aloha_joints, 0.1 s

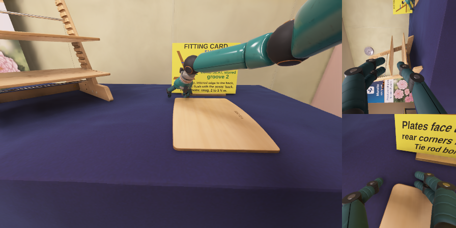R joints 50 69 -29 64 45 -42 137, 651 -618 25, 62 -33 -71, -51 -86 -5, 68, tips 0 -43 145, 12 42 147, -12 41 147. L joints 12 77 -7 120 5 18 59, 490 230 211, 63 -77 -1, 3 4 -100, 25, tips 0 4 152, 12 -38 147, -12 -38 147. Torso joints 410. Base. Head -46 24. Camera 163 -66 236, 64 -66 -40, -72 -70 0
[0.211, 1.348, -0.130, 2.088, 0.094, 0.317, 1.026, 0.20, 0.000, 0.004, 0.152, 0.012, -0.038, 0.147, -0.012, -0.038, 0.147, 0.871, 1.200, -0.508, 1.113, 0.778, -0.730, 2.389, 0.54, 0.000, -0.043, 0.145, 0.012, 0.042, 0.147, -0.012, 0.041, 0.147, 0.410, 0.000, 0.000, 0.000, -0.800, 0.411]

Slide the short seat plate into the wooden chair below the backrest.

[0.207, 1.349, -0.126, 2.091, 0.095, 0.317, 1.025, 0.20, 0.000, 0.003, 0.152, 0.012, -0.038, 0.147, -0.012, -0.038, 0.147, 0.864, 1.201, -0.506, 1.122, 0.776, -0.735, 2.403, 0.55, 0.000, -0.043, 0.145, 0.012, 0.042, 0.147, -0.012, 0.042, 0.147, 0.410, -0.001, 0.000, 0.000, -0.799, 0.410]
